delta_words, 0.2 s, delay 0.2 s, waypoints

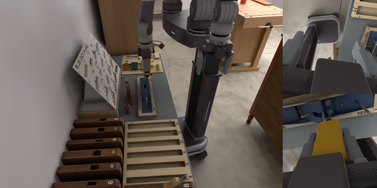R 6 537 937, 1 100 -1, -4 1 100, 46. L 266 393 637, -1 100 1, -100 -1 4, 94. Base. Camera 716, -3 62 79, 100 5 0

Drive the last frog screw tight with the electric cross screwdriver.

R down 2 tipaway 0 close 10 L left 1 cw 1 B501499500
